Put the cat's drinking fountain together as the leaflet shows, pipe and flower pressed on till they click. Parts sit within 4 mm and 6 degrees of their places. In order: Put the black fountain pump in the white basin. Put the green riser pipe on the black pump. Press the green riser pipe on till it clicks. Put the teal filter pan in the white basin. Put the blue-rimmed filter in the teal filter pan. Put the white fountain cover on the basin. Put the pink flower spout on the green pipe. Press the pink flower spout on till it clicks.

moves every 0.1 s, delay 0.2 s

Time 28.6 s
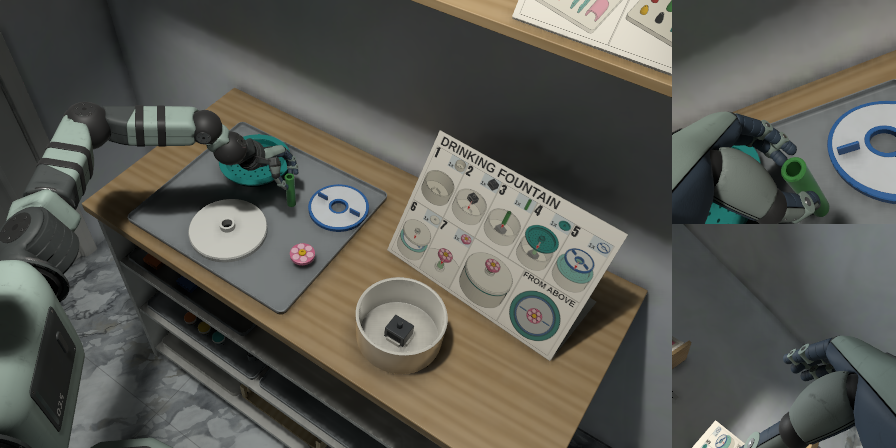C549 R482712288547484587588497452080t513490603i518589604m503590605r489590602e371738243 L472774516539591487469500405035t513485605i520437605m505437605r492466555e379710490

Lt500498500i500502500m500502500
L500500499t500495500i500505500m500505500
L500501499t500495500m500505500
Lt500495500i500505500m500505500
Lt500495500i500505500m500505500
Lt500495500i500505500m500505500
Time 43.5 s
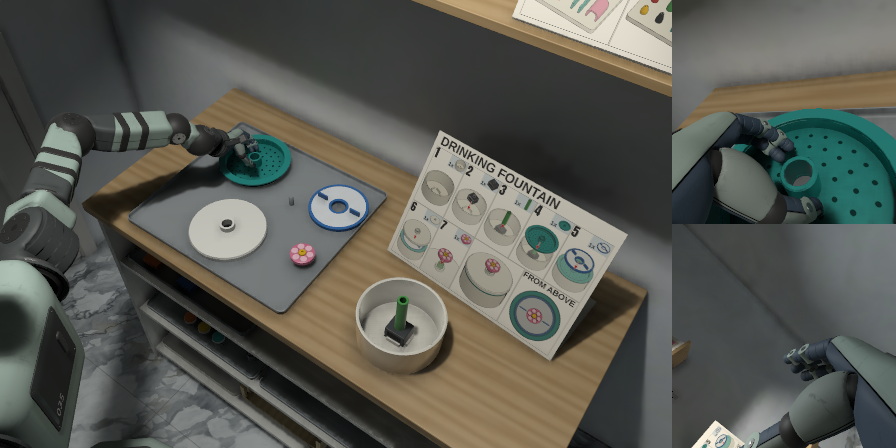C549 R483712288547484587588497452080t513490603i518589604m503590605r489590602e372738243 L447788550551586501503500400047t512490605i520431605m505431606r492466555e369716490

hold
L499500499t500496500i500504500m500504500
L500501499t500495500i500505500m500505500
Lt500495500i500505500m500505500
L499499500t500496500i500505500m500506500
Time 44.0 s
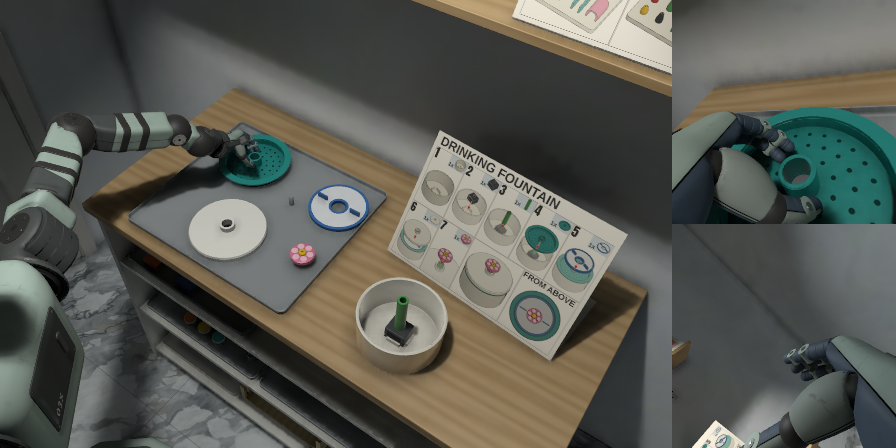C549 R482712288547484587588497452080t513490603i518589604m503590605r489590602e372738243 L447789549551586502503500400043t512489605i520433605m505433606r492466555e370716490

Lt500496500i500505500m500505500
Lt500496500i500505500m500506500
Lt500496500i500505500m500506500
Lt500500499i500505500m500501500
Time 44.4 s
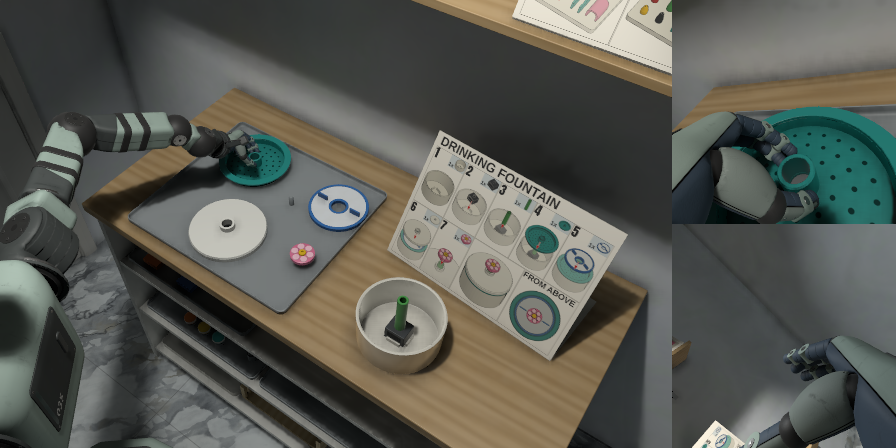C549 R482712288547484587588497452080t513490603i518589604m503590605r489590602e372738243 L447789549551586502503500400031t512484605i520439605m505440606r492466555e370716490

Lt500496499i500501500m500502499
Lt501486497i499504499m500506497r500500498
Lt502478495i499507498m500510496
Lt502483496i499506498m500508497r500500497
Li499507498m500509497
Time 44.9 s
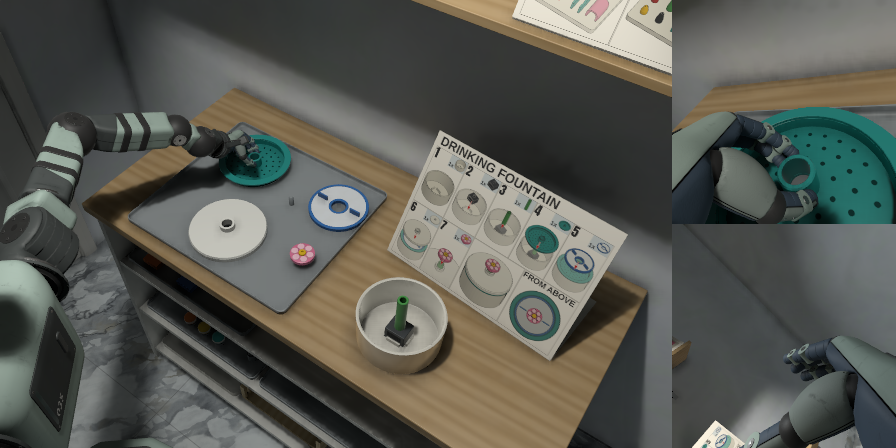C549 R483712288547484587588497452080t513490603i518589604m503590605r489590602e372738243 L447789549551586502503500400029t512483604i520442605m505442606r492466555e370716490

L499498499t501484496r500500498
L499492499r500500498
L499485499
L499477499r500500498
L501470496500501500500
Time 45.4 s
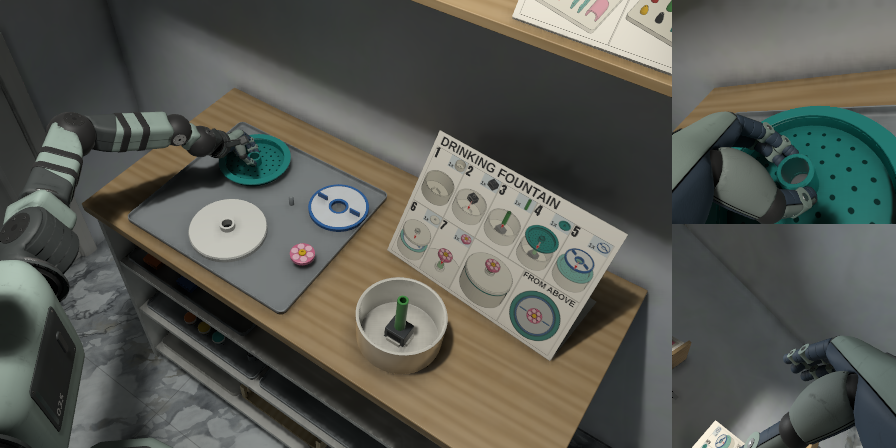C549 R483712288547484587588497452080t513490603i518589604m503590605r489590602e372738243 L447788549551586502503500400026t513481604i520442605m505442605r492466551e369716490

L506469483500505500500r500499498
L511470470500509500500t501482495i499508498m500510497r500499498
L515474461500511500500t501479494i499509497m500511496
L518476455500513500500t501477493i499510497r500499499
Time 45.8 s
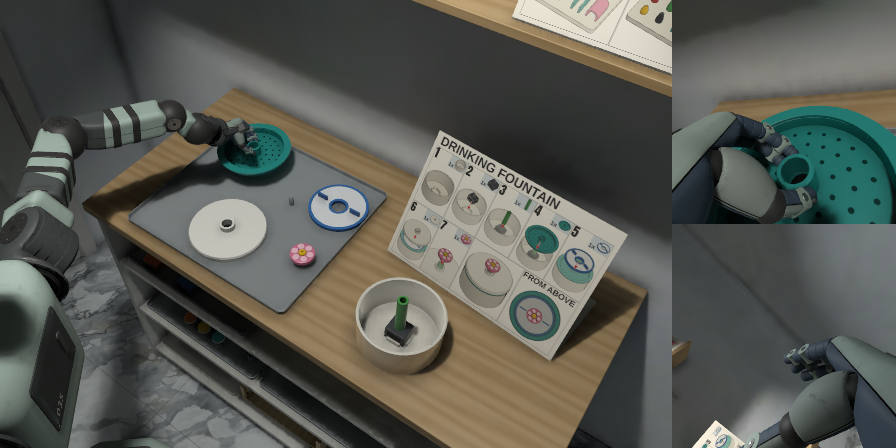C549 R482712288547484587588497452080t513490603i518589604m503590605r489590602e372738243 L449776546551586500500500400026t513481604i519442605m505442605r492466549e364718489

L518478454500514500500m499512495r500499499
L518479454499514500500
L518481454499514500500
L519482453500515500500
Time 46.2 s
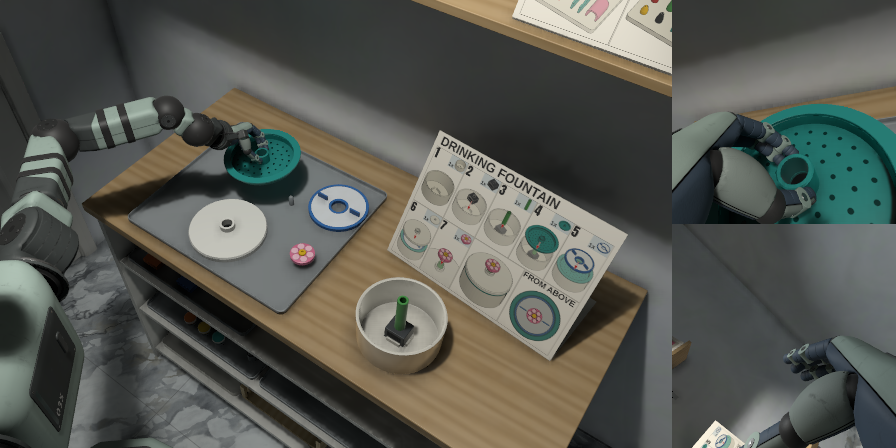C549 R482712288547484587588497452080t513490603i518589604m503590605r489590602e372738243 L457766527550586491481501402026t512481604i520443605m506442605r492464547e361719488

L519484453500515500500
L518486452500515500500
L519487451499516500500
L519489451499517500500
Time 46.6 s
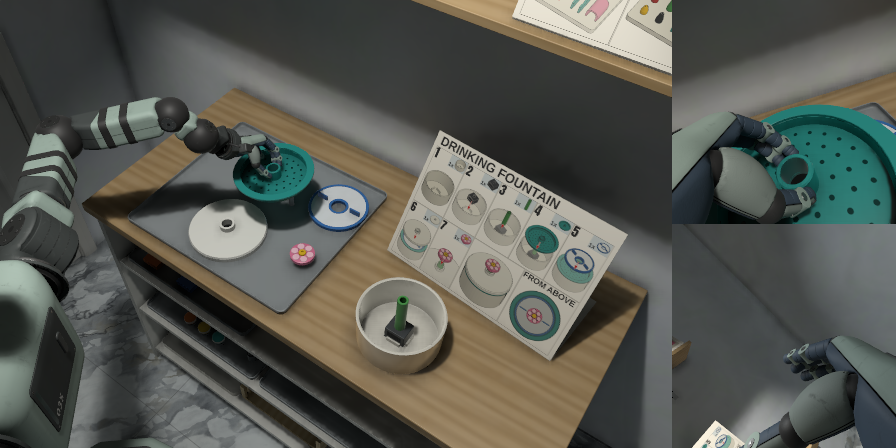C549 R482712288547484587588497452080t513490603i518589604m503590605r489590602e372738243 L465758507547586480460500408026t512481604i520443605m505442605r492464547e365717489

L519491451500517500500
L520493451500517499500
L520494451500517499500
L519495451500517500500
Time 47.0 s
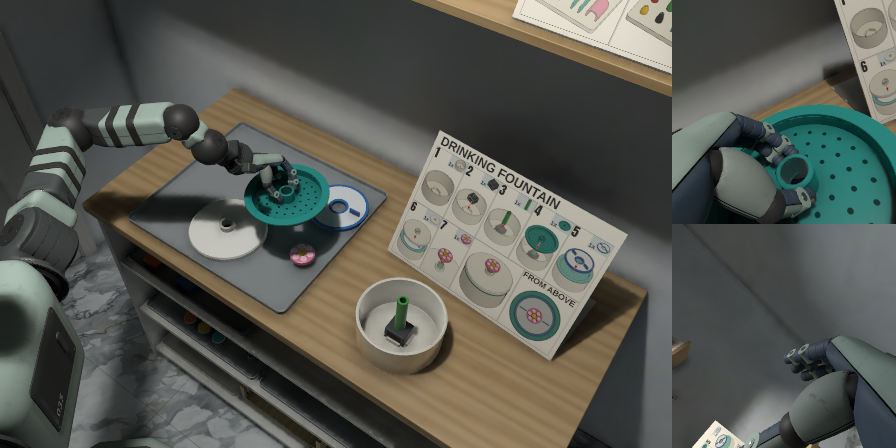C549 R483712288547484587588497452080t513490603i518589604m503590605r489590602e372738243 L474754485540586469439500421026t512481604i520443605m505442605r492464547e372712490

L520496450499517500500
L520497451499517500500
L518498454500516500500
L516498457500515500500t503478494m500512496
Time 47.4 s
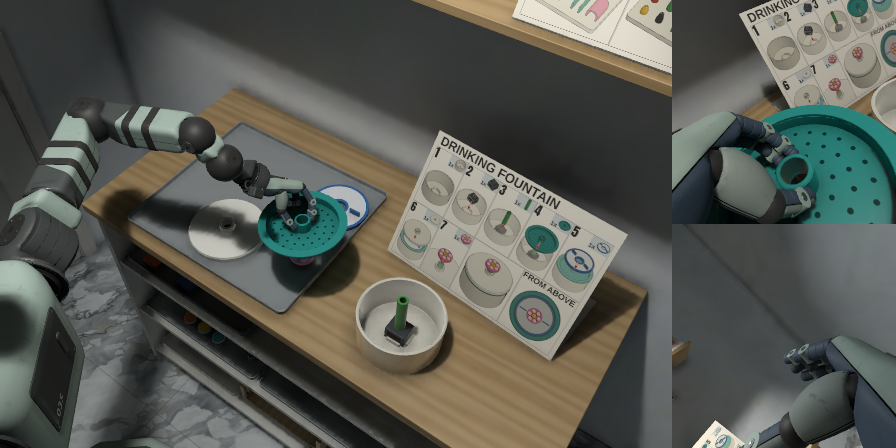C549 R482712288547484587588497452080t513490603i518589604m503590605r489590602e372738243 L483752463531586459420500440026t512481604i520443605m505442605r492464547e384706490

L513499466500512500500
L509499476500509500500
L504499488
L500499497t501484496i499507499m499508497
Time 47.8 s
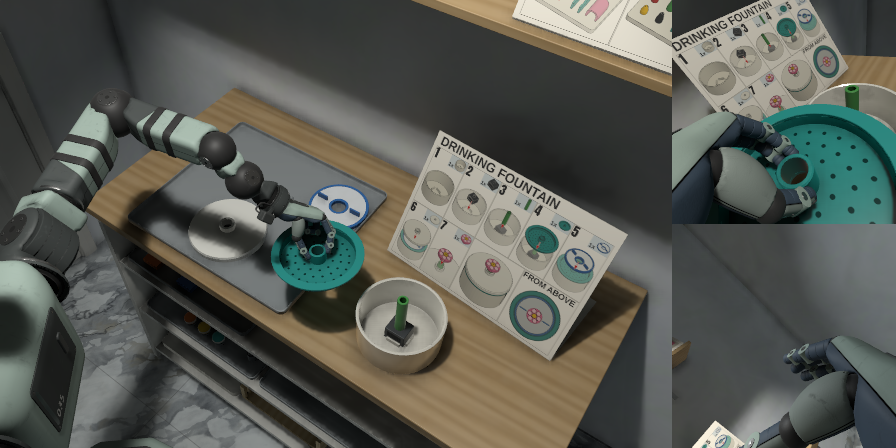C549 R483712288547484587588497452080t513490603i518589604m503590605r489590602e371738243 L490752444520586453409499459026t513481604i520443605m505442605r492464547e396700487

L499499500499500499500
L499499501
hold
hold
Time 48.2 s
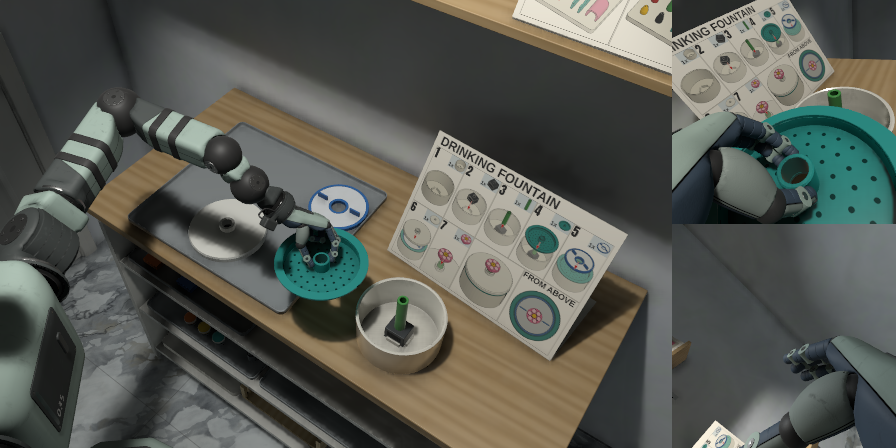C549 R482712288547484587588497452080t513490603i518589604m503590605r489590602e371738243 L492752441519586452407499463026t513481604i520442605m505442605r492464547e399699486

hold
hold
L499499501
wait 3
L508499496
L520499491501500500500
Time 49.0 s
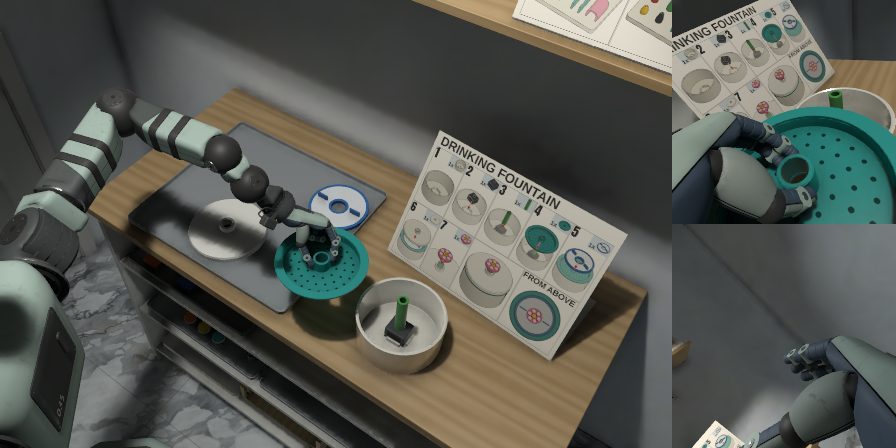C549 R482712288547484587588497452080t513490603i518589604m503590605r489590602e371738243 L492752441519586452407499463026t513481604i520442605m504442605r492464547e398699487

L530499486
L536499483501500499500t500485496e537494481
L539499481t500483496m500509497
L540499481501500499500t500481495i499509498m500510497
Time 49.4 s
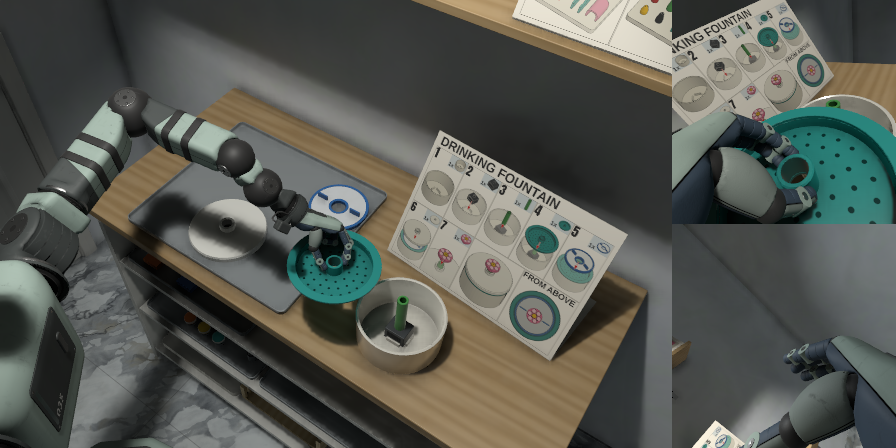C549 R482712288547484587588497452080t513490603i518589604m503590605r489590602e371738243 L500752438519586453407500463026t513481604i520442605m504442605r492464547e407696483

L541498482t501479494i499510497m500511496
L538499482t501478494i499511497m500512496
L532499485501499499500
L525501489t502478493i499510497
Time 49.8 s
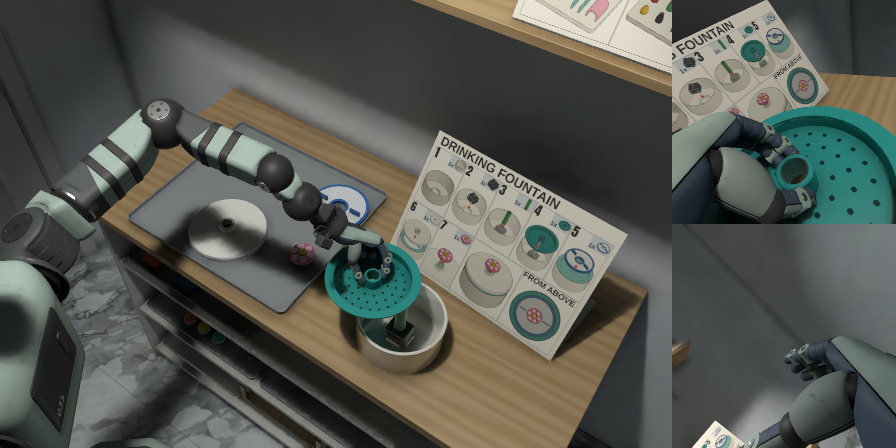C549 R483712288547484587588497452080t513490603i518589604m503590605r489590602e371738243 L518752430519587454407501463026t512481604i519442605m504442606r492464547e424694472

L514505494
L505509498t501485496i499507498m500509497
L501508501
L499508501
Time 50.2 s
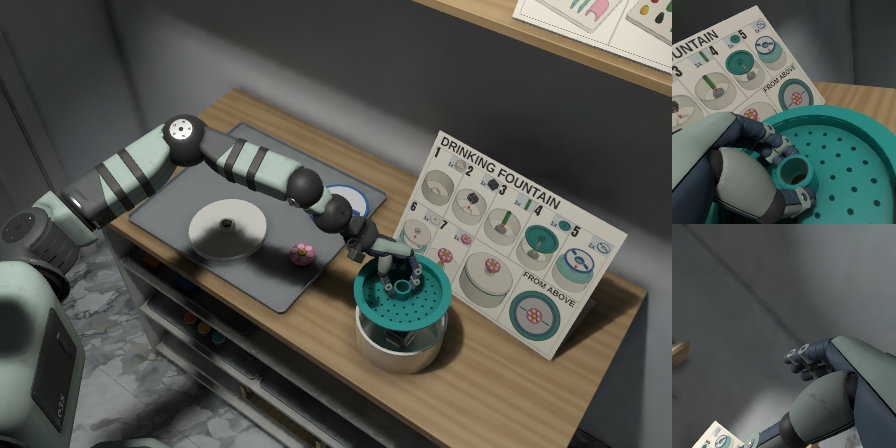C549 R483712287547484587588497452080t513490603i518589604m503590605r489590602e371738243 L530753425520587455407501462026t512481604i520443605m505442606r492464547e434695462

L499507500t501484496
L499506500
hold
hold
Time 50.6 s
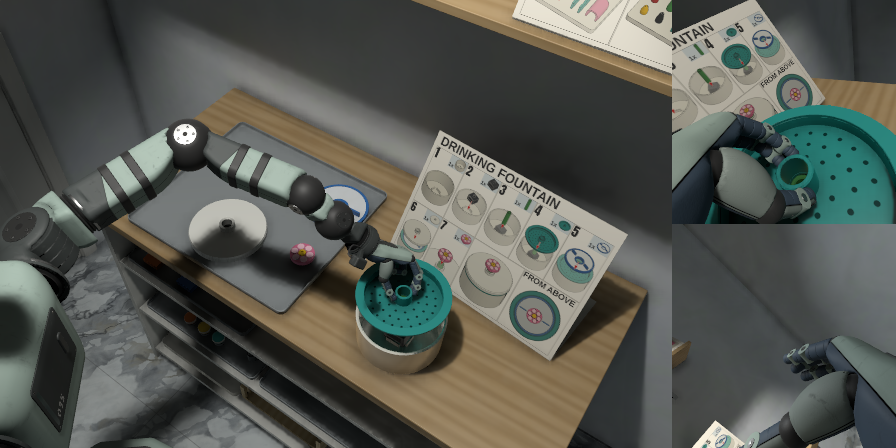C549 R482712288547484587588497452080t513490603i518589604m503590605r489590602e371738243 L531757425520587455407502462026t512481604i520443605m505442606r492464547e434696462

hold
L499510501501500501500
L499521500
L499524500502500501500e506515496
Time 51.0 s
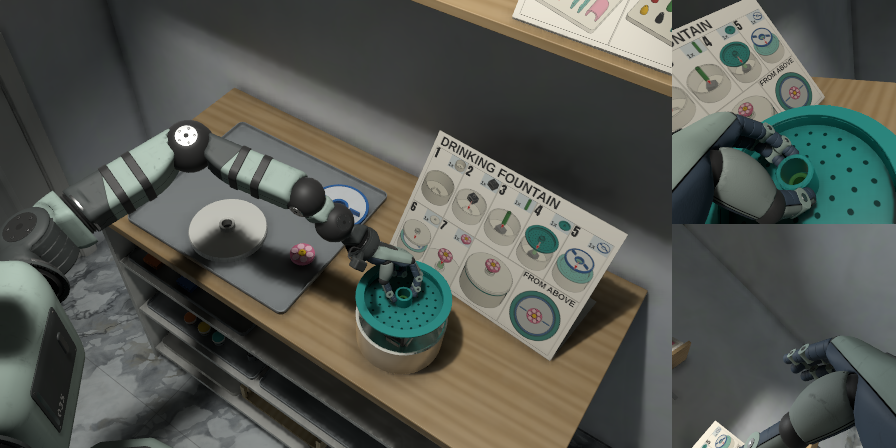C549 R483712287547484587588497452080t513490603i518589604m503590605r489590602e371738243 L531758425520587455407502462026t512481604i520443605m505442606r492464547e435697462

L499520501502500501500
L499516501
L499512500
L499511500
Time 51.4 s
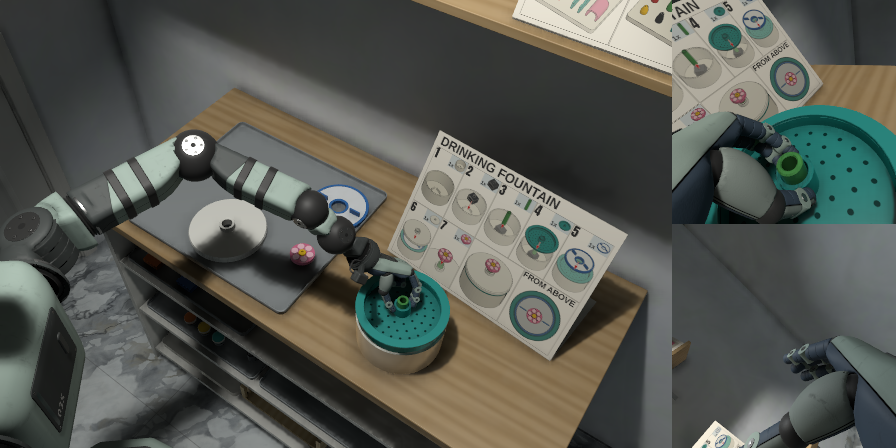C549 R483712287547484587588497452080t513490603i518589604m503590605r489590602e371738243 L531768425518588457407501462026t512481604i520443605m505442606r492464547e436702460

L499510500
L499505500
hold
Lt502482496i499508498
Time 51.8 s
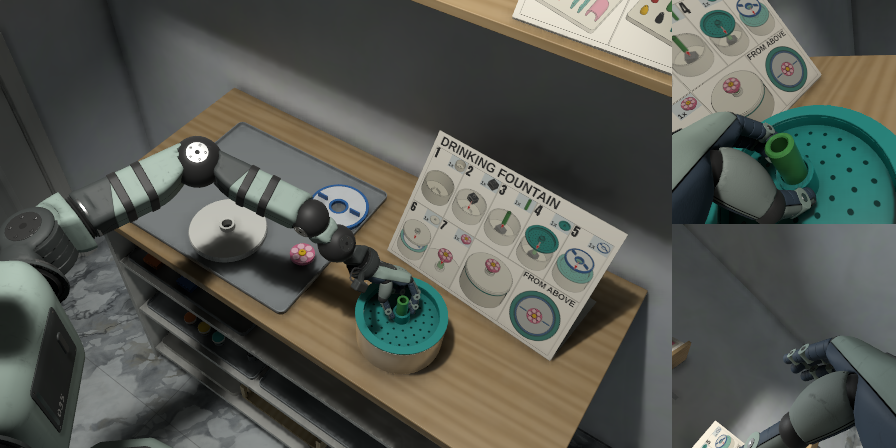C549 R483712287547484587588497452080t513490603i518589604m503590605r489590602e371738243 L531773425518588457407501462026t512481604i520443605m505442606r492464547e437705459

hold
Lt502486497i499506498m500508497
L498500501t500495499i500502499m500503499
L499499501t500501500i500499500m500499500
hold
Lt500501500i500499500m500499500
Li500499500m500499500
L498497501t500503500i500497500m500497500
L497488506t500506500i500494501m500492500r500501502
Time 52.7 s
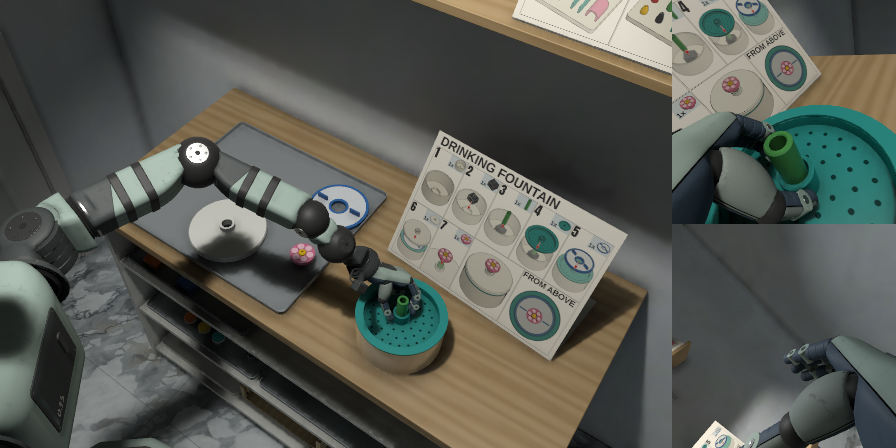C549 R483712287547484587588497452080t513490603i518589604m503590605r489590602e371738243 L531773425518588457407501462030t512484604i520441605m505441606r492464547e437705459

L495478511t500508500i500492500m500491499r500502505
L493471514t500505500r500502505
L491468518i500496500r500501505
L490470521i500498500r500500504
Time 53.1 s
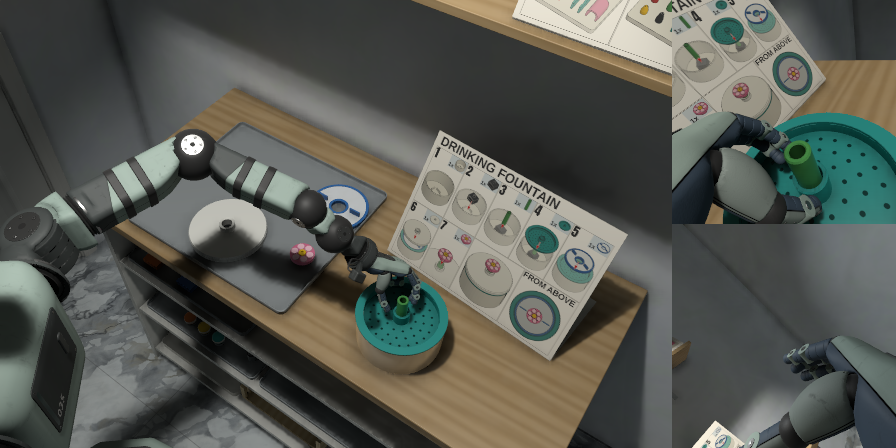C549 R483712287547484587588497452080t513490603i518589604m503590605r489590602e371738243 L529767428518588457407501462044t512490604i520434605m505432605r492466550e435702462

L489474526499498500500
L485483535498495500500
L480492543498493500500
L478497548498491499500e471506525
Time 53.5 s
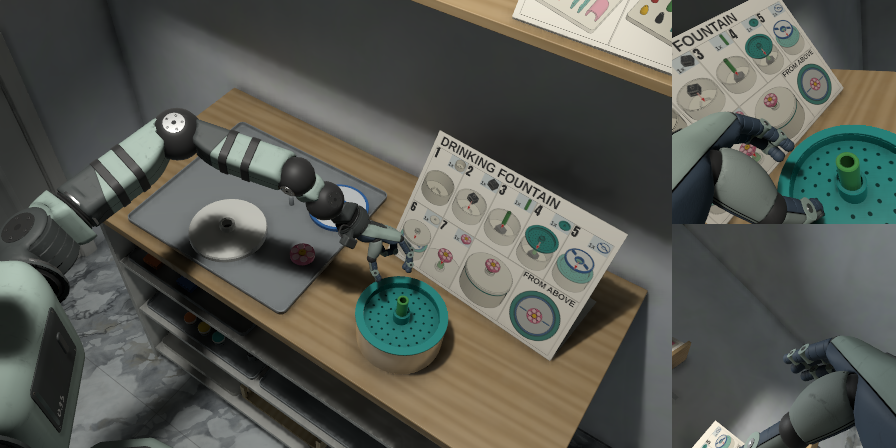C549 R482712287547484587588497452080t513490603i518589604m503590605r489590602e371738243 L525755438520588457408501460048t512491604i520431605m505431605r492466555e429695468

L478499549498491499500e471509523
L478501549498491500500
L478502549499491501500
L478503548501491502500
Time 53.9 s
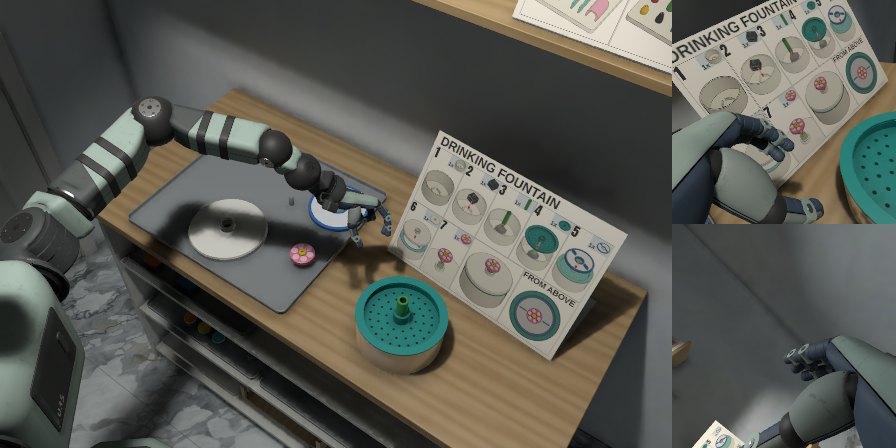C549 R482712288547484587588497452080t513490603i518589604m503590605r489590602e371738243 L516754459526586457414500448048t512491604i520431605m505431605r492466555e416697478

L478505548503490503500
L478506548505490504500
L479508547505491505500
L479510545506492507500
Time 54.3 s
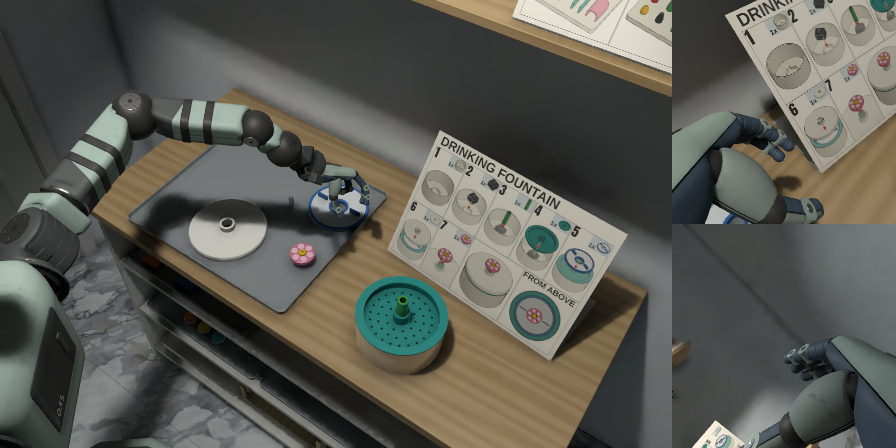C549 R482712288547484587588497452080t513490603i518589604m503590605r489590602e371738243 L506756480529588463423499436048t512491604i520431605m505431605r492466555e406698484

L479512545508492508500
L480513545509491509500
L481515544509491509500
L483518540509492509500
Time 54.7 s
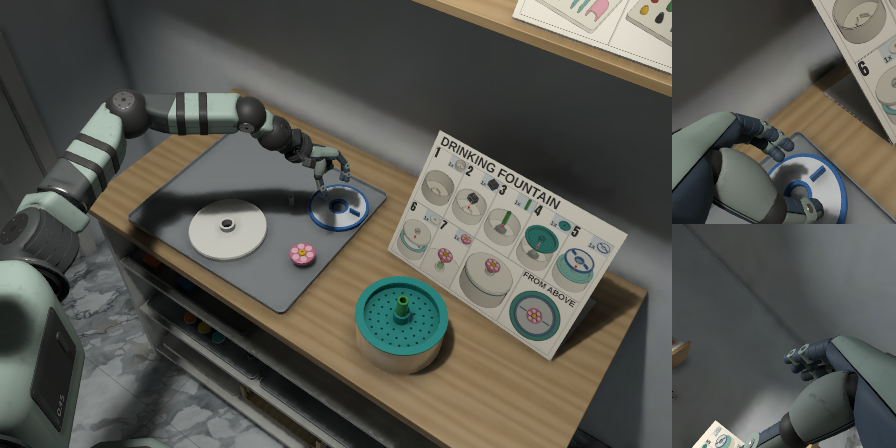C549 R482712288547484587588497452080t513490603i518589604m503590605r489590602e371738243 L497761501523594476432498427048t512491604i520431605m505431605r492466555e402699485

L485521535508493508500e511509497
L490522523505495505500e509509497
L495520512503498502500e508508498
L499510504502499501500
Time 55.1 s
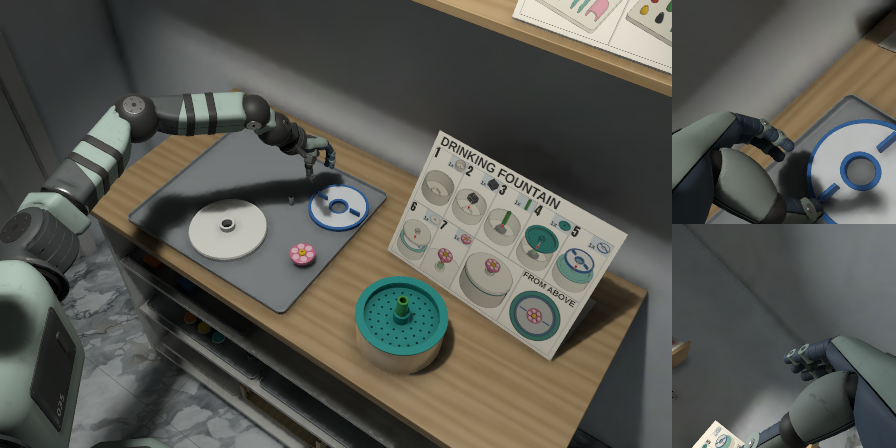C549 R483712288547484587588497452080t513490603i518589604m503590605r489590602e371738243 L490770518513599489441499419048t512491604i520431605m505431605r492466555e405700484

hold
hold
hold
hold
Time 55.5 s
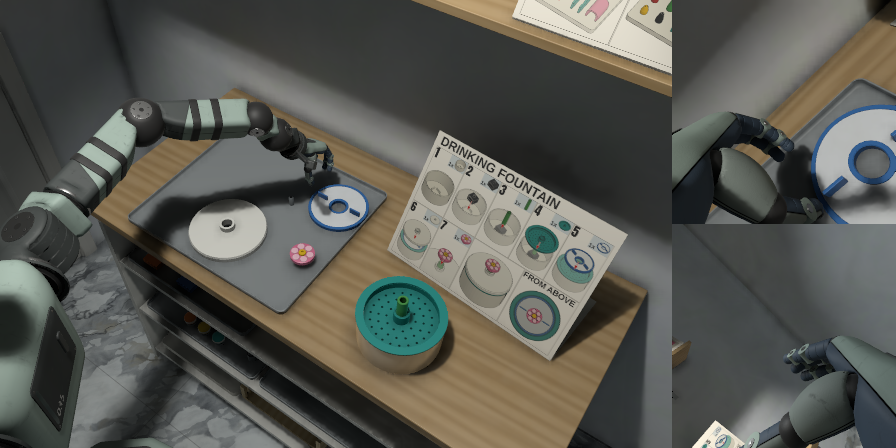C549 R483712288547484587588497452080t513490603i518589604m503590605r489590602e371738243 L489774520511599491442499418048t512491604i520431605m505431605r492466555e407702484

hold
L499499499
hold
L499499499
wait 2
L501511498t501496500i500503500m500503500
L502522497t501492500i500507500m500507500
L502525497t500490500i500510500m500510500
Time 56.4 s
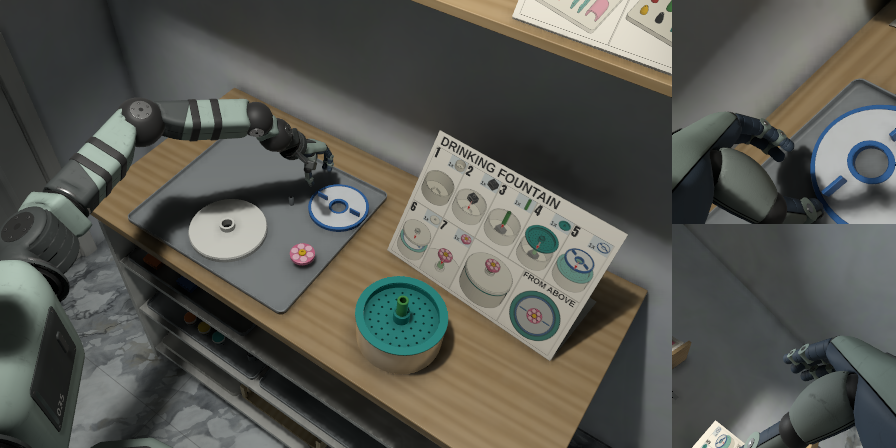C549 R482712288547484587588497452080t513490603i518589604m503590605r489590602e371738243 L489774520511599491442499418048t512491604i520431605m505431605r492466555e407702484

L502524497500500499500t500489500i500511500m500511500
L502520498t500497500i500502500m500501500
L500514498t501490498i499505499m500504499r500500499
L499506499t500499500i500503500m500502500r500500501
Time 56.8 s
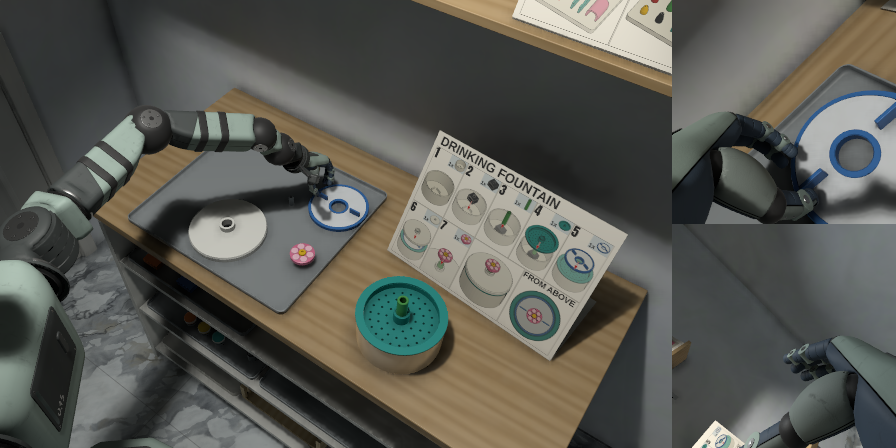C549 R483712288547484587588497452080t513490603i518589604m503590605r489590602e371738243 L491785519511599491442499418028t513481605i520441605m505441605r492466555e411707482

Li500501500m501500500r500500501
Lt500493498i500504499m500503499r500500499
Lt499500500i500501500m500501500r500501500
Lt500497500i500501500r500501500
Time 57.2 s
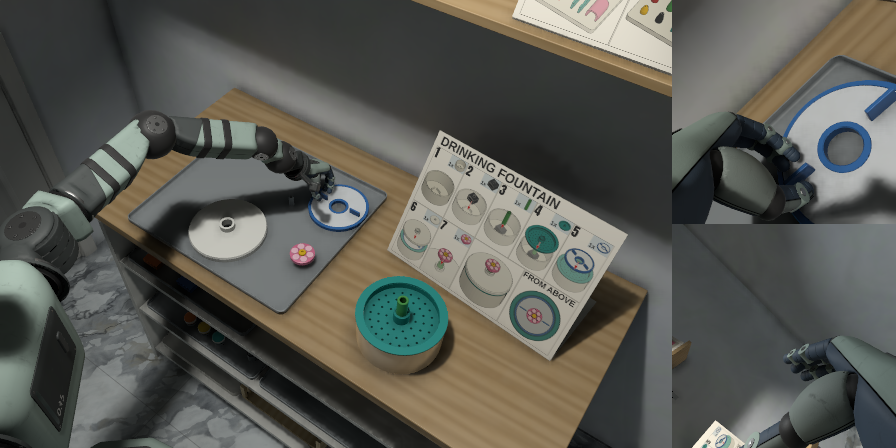C549 R482712288547484587588497452080t513490603i518589604m503590605r489590602e371738243 L491789518512599491442500418021t513477604i520444605m505443605r492466556e412708482

L500500500t500503501i500499501m500499501r500500501
L500501500t500498501i500503501m500503501
Lt500497500i500504500m500504500
Lt500496500i500506500m500505500
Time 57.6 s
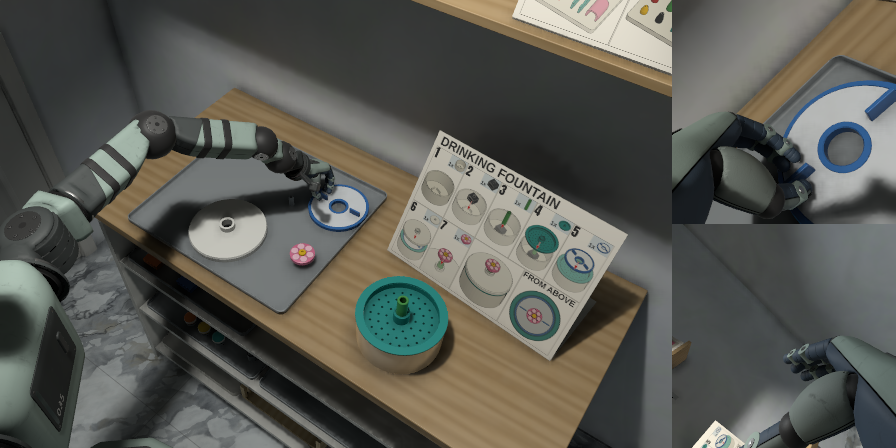C549 R482712288547484587588497452080t513490603i518589604m503590605r489590602e371738243 L491789519512599491442500418017t513475604i520446605m505444605r492467555e412709482

Lt500495500i500506500m500505500
Li500506500m500505500
Lt500496500i500507500m500505500
Lt500495500m500505500
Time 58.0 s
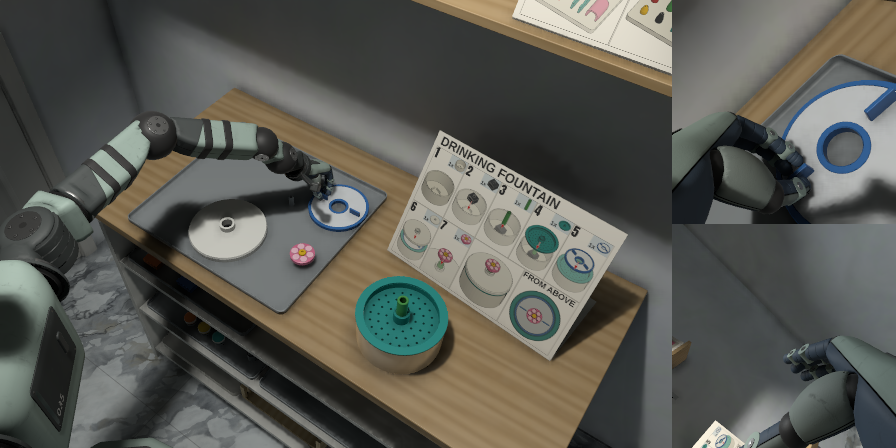C549 R482712288547484587588497452080t513490603i518589604m503590605r489590602e371738243 L491789519512599491442500418008t513471604i520451606m505449605r492466556e412709482

Lt500499500i500502499m500505500
Lt500495498i499505498m500502499
Lt502481492i497511495m500507495r500500498
Lt504469483i495517492m499512491
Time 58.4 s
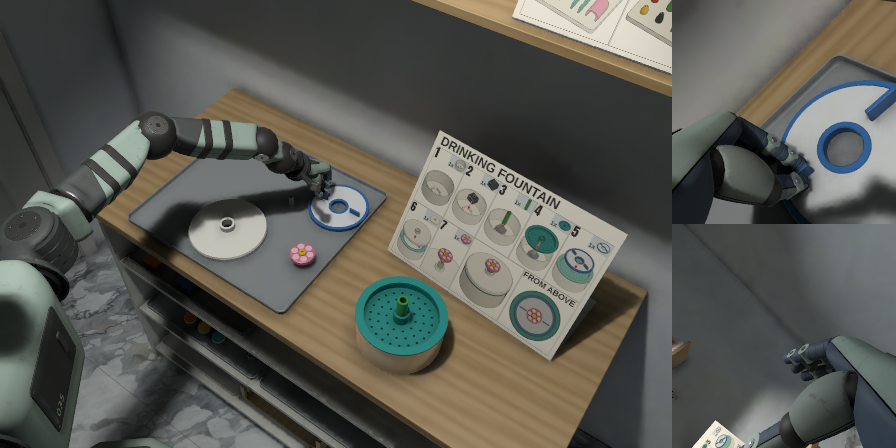C549 R482712288547484587588497452080t513490603i518589604m503590605r489590602e371738243 L491789519512599491442500418001t513469605i520455606m505455606r492466556e412709482

Lt505465478i494520490m498515490r500500497
Lt505466479m498515491
Lr500500498
Lt506467480r500500498
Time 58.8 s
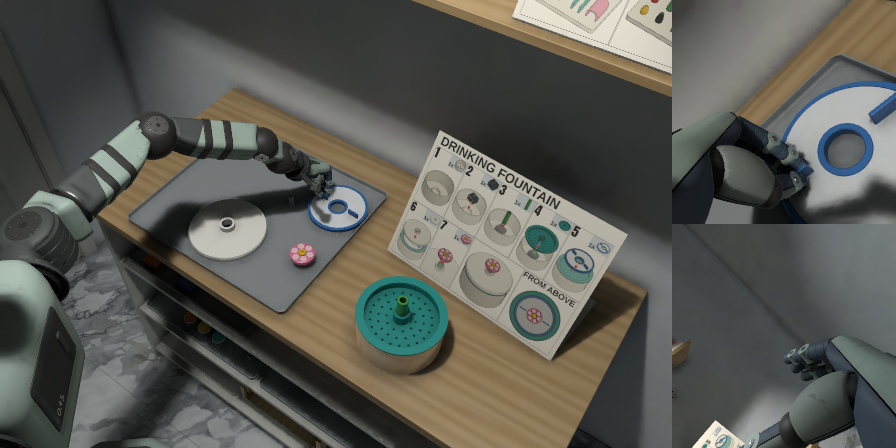C549 R482712288547484587588497452080t513490603i518589604m503590605r489590602e371738243 L491789519512599491442500418000t512466604i521457606m506455604r492466554e412709482

L499494500r500500498
L499489500
L499485499r500500498
L499483499
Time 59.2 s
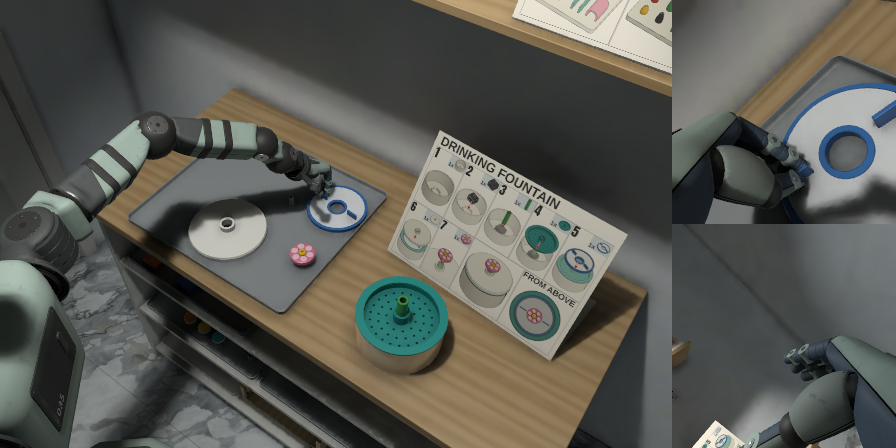C549 R483712288547484587588497452080t513490603i518589604m503590605r489590602e371738243 L491788519512599491442500418000t512466604i520457606m506455604r492466551e412708482

L499481500
L499481500r500499498
L499488500
hold
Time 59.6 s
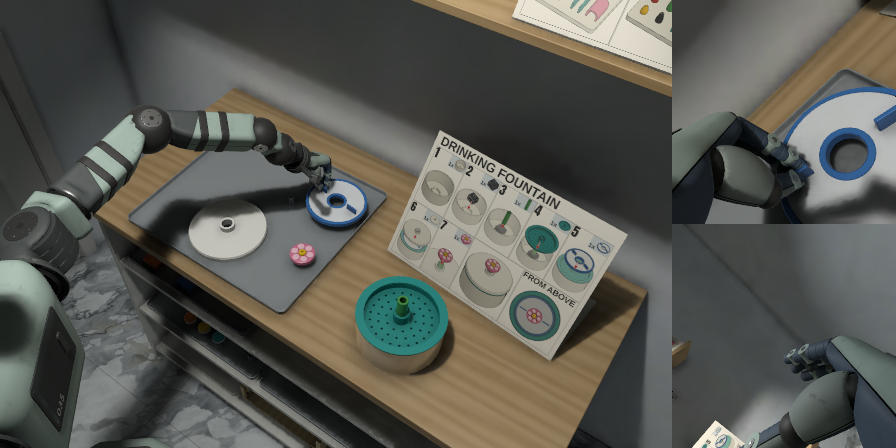C549 R482712288547484587588497452080t513490603i518589604m503590605r489590602e371738243 L491782519512599491442500418000t512466604i520457606m506455604r492466549e410705482

hold
L500493490t507466479r500499499
L499486478500499499500
L499481467500498499500
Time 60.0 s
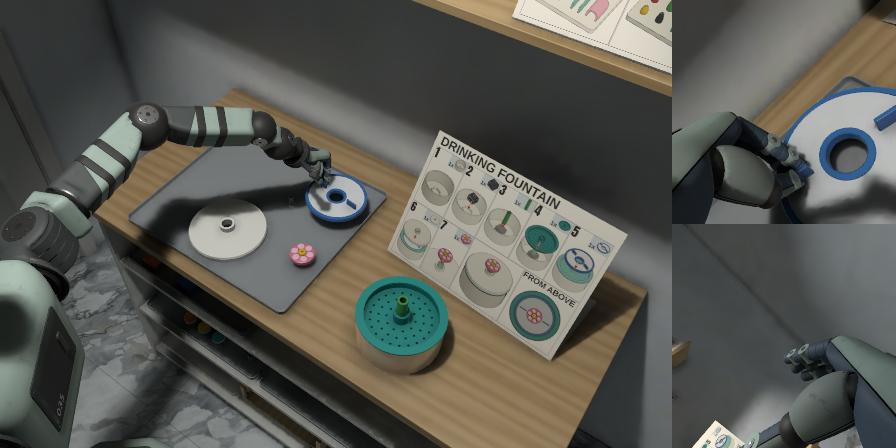C549 R482712288547484587588497452080t513490603i518589604m503590605r489590602e371738243 L491779519512599491442500418000t512466604i520457606m506455604r492465548e410704483

L499478460500497499500
L500477455500497498500
L500477452500498498500e502493498
L499479451500498499500e508490494
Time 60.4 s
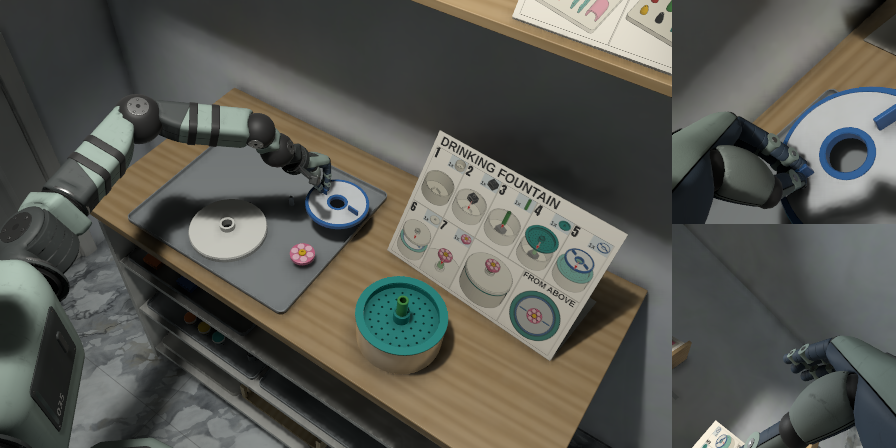C549 R482712288547484587588497452080t513490603i518589604m503590605r489590602e371738243 L491772506513599492444501417000t512466604i520457606m506455604r492464547e407700483

L499481452500498499500e515487490
L500481450500498499500e518486487
L500483449499498499500e521482483
L499485449499498499500e524473476
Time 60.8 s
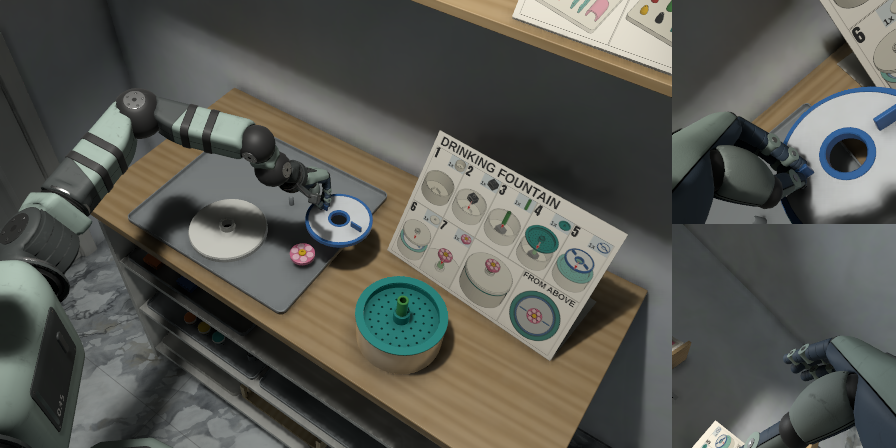C549 R482712288547484587588497452080t513490603i518589604m503590605r489590602e371738243 L492762485517598493447503415000t512466604i520457606m506455604r492464547e409695481

L499486448500498499500e526467469
L499488448500498499500e526465462
L500490449e524466456
L500491448499499500500e522467450
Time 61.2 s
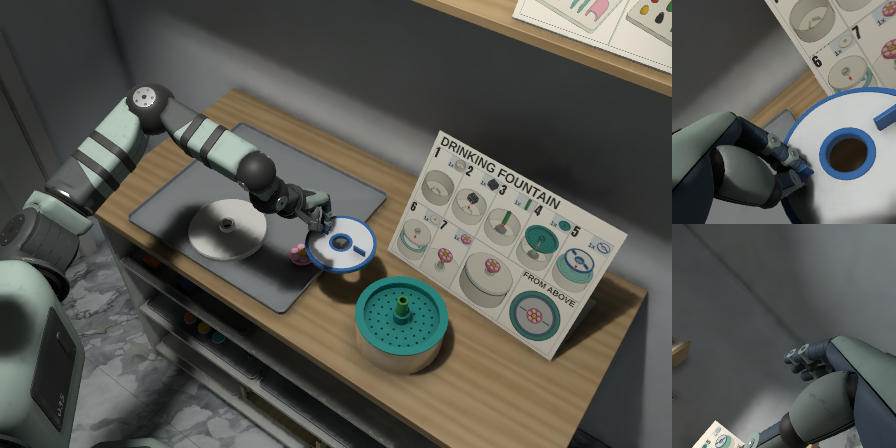C549 R483712288547484587588497452080t513490603i518589604m503590605r489590602e371738243 L492756462519598493450504414000t512466604i520457606m506455604r492464547e420684471

L499492449500499500500e518470447
L499494451500499499500e514474445
L499497456e511482450
L499498466t508466480r500499500
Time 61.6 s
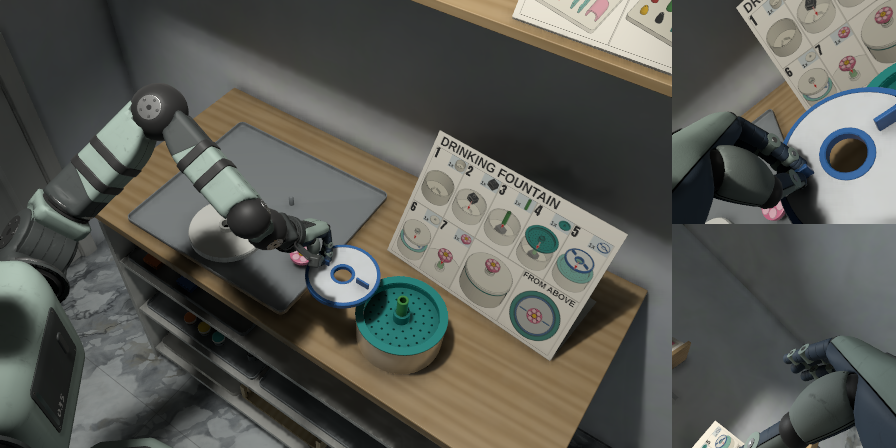C549 R483712287547484587588497452080t513490603i518589604m503590605r489590602e371738243 L493752440519598494451504413000t512466604i520457606m506455604r492464547e429669450

L499499477499499500500
L499500489
hold
hold
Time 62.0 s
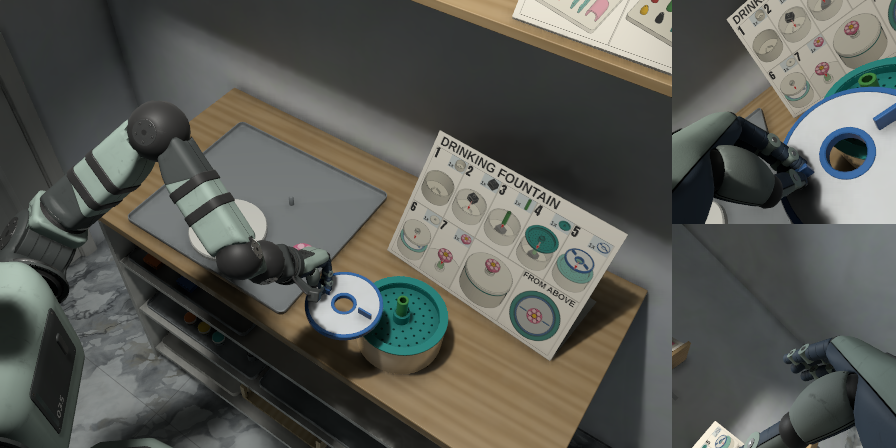C549 R483712287547484587588497452080t513490603i518589604m503590605r489590602e371738243 L493751424520598494453505412000t513466604i520457606m506455604r492464547e433664434

hold
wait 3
L499499502
hold
hold
